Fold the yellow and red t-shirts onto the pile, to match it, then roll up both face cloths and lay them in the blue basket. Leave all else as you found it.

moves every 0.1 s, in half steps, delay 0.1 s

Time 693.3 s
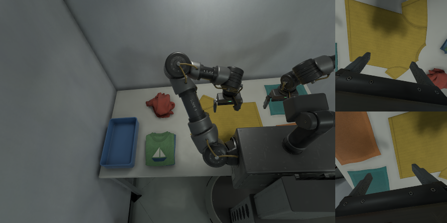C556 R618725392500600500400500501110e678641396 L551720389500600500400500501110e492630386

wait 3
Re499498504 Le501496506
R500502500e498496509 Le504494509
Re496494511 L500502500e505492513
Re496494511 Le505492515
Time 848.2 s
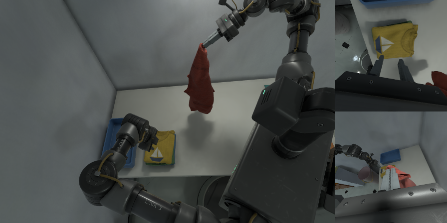C556 R521625409419557487494514599002e624620438 L453720344506599516535483592040e435630277

hold
hold
hold
hold
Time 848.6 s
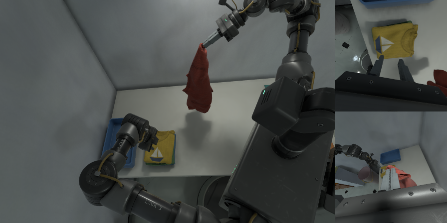C556 R521625409419557487494514599002e624620438 L453720344506599516535483592040e435630277

hold
hold
hold
hold
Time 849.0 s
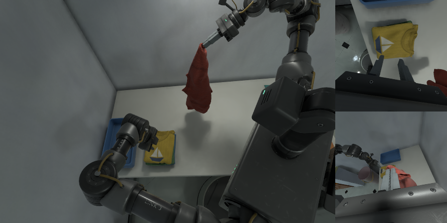C556 R521625409419557487494514599002e624620438 L453720344506599516535483592040e435630277

hold
hold
hold
hold
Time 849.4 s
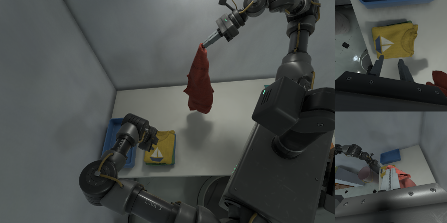C556 R521625409419557487494514599002e624620438 L453720344506599516535483592040e435630277

hold
hold
hold
hold
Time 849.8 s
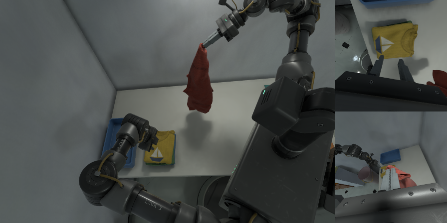C556 R521625409419557487494514599002e624620438 L453720344506599516535483592040e435630277

hold
hold
hold
R493498495502488502500e500498498 L509482506509508506500
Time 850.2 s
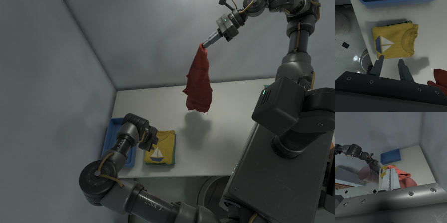C556 R521625409419557487494514599002e624620438 L453720344506599516535483592040e435630277

R486496493506476501500 L521466514519516512503
R484494491507470503500 L528454519524522515500
R484494493507470503500 L526454519522522518504
R484496493507470503500 L526454519524522517500
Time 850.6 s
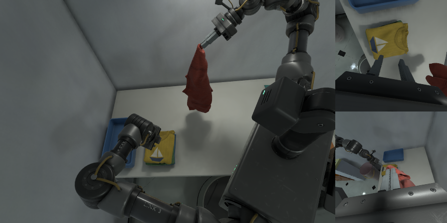C556 R519624407421557477479511597002e623620439 L456713347500596527546476585044e435627275

R484496493506470501500 L526454519524522517500
R484496493506472501500 L526454517524522515500
R484494491507472503500 L528454519524522515503
R484496491507470503500 L528454519524524515500
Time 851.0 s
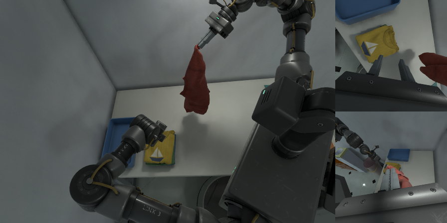C556 R516624406426558466462507592002e619619440 L461705350495591541560470574044e435623272

R484496493507470503500 L528454519522524516500
R485496495506470501500 L529452520524522515500
R485496495508470500500e469476500 L528452519524522517503e502482491
R486496493508470500500 L528452519524522517500
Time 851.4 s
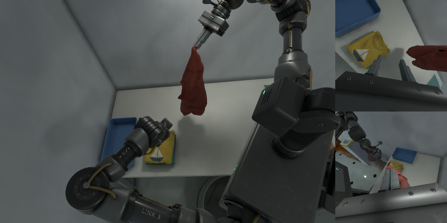C556 R512623405435559453442501581002e614616440 L467695355493582557575467557050e435620270

R486494493507470503500 L528452517524522517500
R486496493507470503500 L530454516524522515500
R485496495507470503500 L530452518524522515503
R487496495506472501500 L530452518524522515500
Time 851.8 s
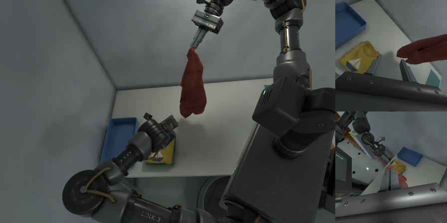C556 R509622404445561443426496568002e607612440 L473685358493570571587469539053e435618268

R487496495506472501500 L530452518524522515500
R486496493508470500500 L532452516524522515500
R487496495508470500500 L530452516524522515503
R487496495508470500500 L532450516524522517500
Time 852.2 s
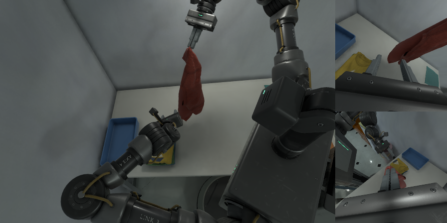C556 R507621403457564436414493551002e599606439 L479676362498558582594474521056e434620266

R487496495507470503500 L532452516524522517500e491522488
R487496495507470503500 L532452516524522515500e491524488
R487498497506470501500 L534452515524524515500
R487498497508470500500 L534450515524524515500
